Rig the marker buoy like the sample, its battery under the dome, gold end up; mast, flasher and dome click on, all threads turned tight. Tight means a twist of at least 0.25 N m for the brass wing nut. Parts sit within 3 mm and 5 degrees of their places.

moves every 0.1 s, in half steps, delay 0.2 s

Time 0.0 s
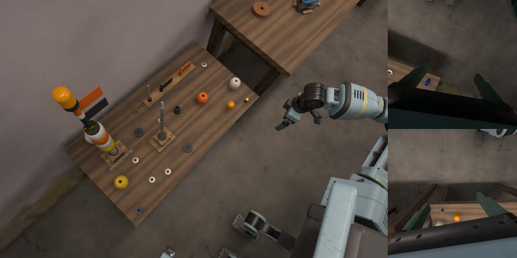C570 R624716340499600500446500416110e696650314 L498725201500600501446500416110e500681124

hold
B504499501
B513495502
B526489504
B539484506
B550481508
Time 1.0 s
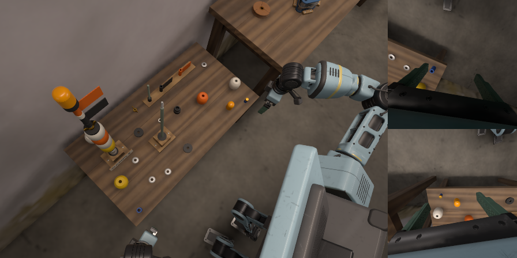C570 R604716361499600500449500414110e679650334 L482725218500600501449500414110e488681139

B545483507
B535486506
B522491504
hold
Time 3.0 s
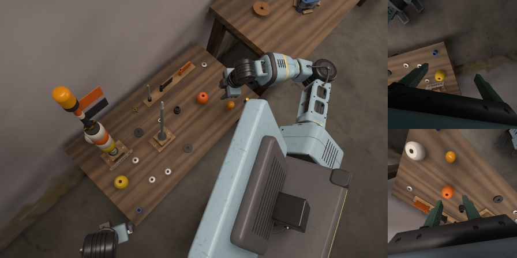C570 R556724369483598511520514403047e643675369 L458712229492599510403495477110e474676150

R414534436521430512500 L476482494502580530500
R420534436525428510500 L476482498502578534500
R425534432529428510500 L478488504501576536500
R427536429531428510500 L479494509503576536500
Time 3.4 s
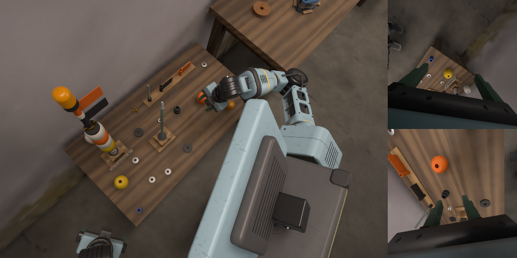C570 R537731356470595512564529429047e627695371 L453706227482597519409477534110e476673144

R431538423531430510500 L483502513503576536500
R436538419529432508500 L487510515501576536500
R440540416529434508500 L493518518501576536500
R442538416531432510500 L499526520501576536500e520508471
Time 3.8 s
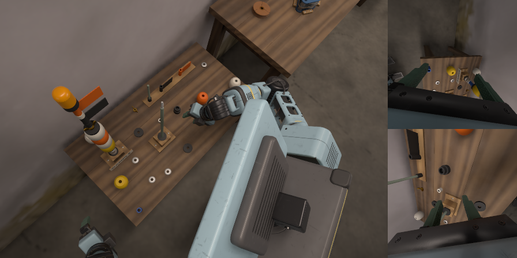C570 R522739340457589514587545479047e614707368 L449705230472590534450456574110e480675138

R446534414531430510500 L506534523499574538500e518510475
R450530414531428508500 L510544525495572542500e511512487
R452528416533430508500 L514558527489568547500
R452524416535432511500 L520566529486566551500
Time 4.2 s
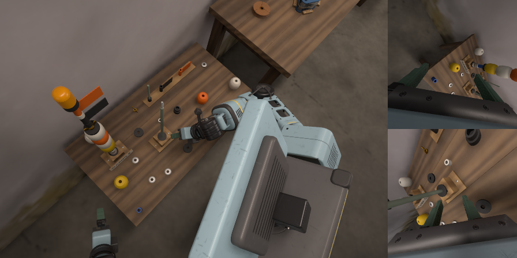C570 R510747322446583509580549534047e602715363 L449711234471582550509450586110e484677133

R452522412537436513500 L526572532486566551500
R451520406541436513500 L528576532486564551500
R453516404543436513500 L528574530487558547500
R455512407543436513500 L526566526489548539500
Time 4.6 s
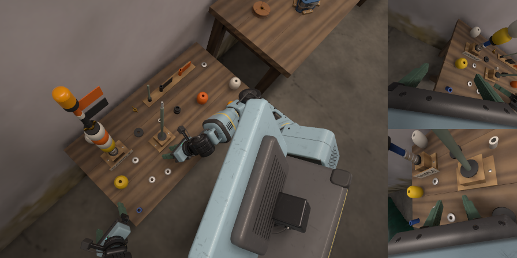C570 R499752303437578501548537579047e590719357 L453726241468576557564473572110e484682133

R462510415541440513500 L519546517494532528500
R469506430535448511500 L511526509497518516500
R479504452524466506500 L508512507497510508500
R488500473514480503500 L506508504498508504500
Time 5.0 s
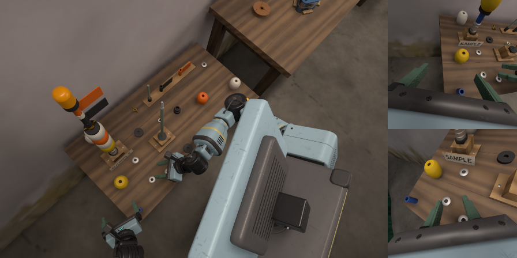C570 R490755284431572495504511599047e574719350 L458738245467571562587497549110e484688135

R495500486508488503500 L502506502
R497500490504492502500
hold
hold
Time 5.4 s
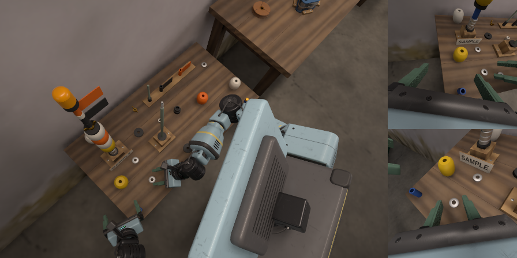C570 R488755279430571492489501599047e568717347 L459739246468571563589500545110e484689136

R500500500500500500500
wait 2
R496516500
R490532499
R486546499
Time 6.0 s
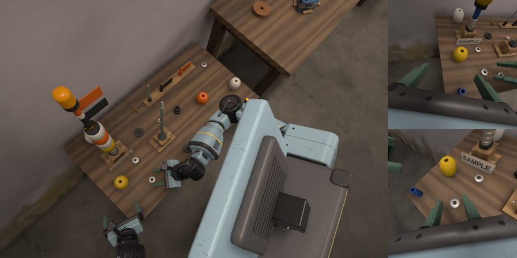C570 R487755278430571491488500599047e568717347 L459740246468571563589500545110e484689136

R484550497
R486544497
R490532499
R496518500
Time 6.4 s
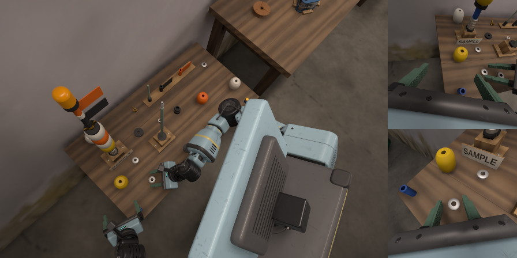C570 R485764278430571491488500599047e568720344 L458740246468571563589500545110e484689136

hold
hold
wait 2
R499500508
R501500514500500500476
